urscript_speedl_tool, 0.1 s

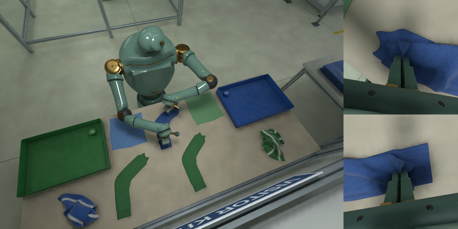R -11 1072 342, 0 100 1, 24 1 -97, 3. L 48 1072 592, 16 97 17, -67 23 -71, 3. Base. Camera 1094, 4 89 46, 100 -4 0

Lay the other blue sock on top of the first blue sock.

speedl(in_tool([0.000, 0.000, 0.000, 0.00, 0.00, 0.00]), a=5) # right
rq_move(255) # right
speedl(in_tool([0.004, -0.009, 0.001, -0.51, 0.05, 0.00]), a=5) # left
rq_move(255) # left
set_base([0.000, 0.000, 0.00])
